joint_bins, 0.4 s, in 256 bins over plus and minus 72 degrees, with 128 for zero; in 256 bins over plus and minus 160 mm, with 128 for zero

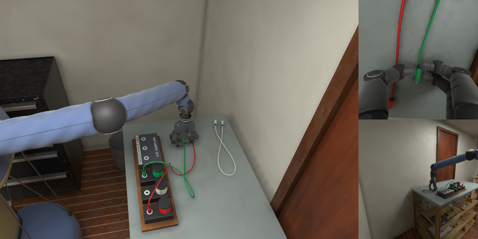R joints 99 5 -121 58 -67 24 -34, 976 -4 2, 0 2 -100, -100 3 0, 7, tips 0 -16 157, 15 12 159, -15 15 159. Torso joints 657. Base. Camera 691 -934 1056, 20 71 -67, 97 -24 3

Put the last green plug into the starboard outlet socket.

132 128 129 129 125 130 127 1 128 129 128 128 127 128 128 127 128 128 128 128 128
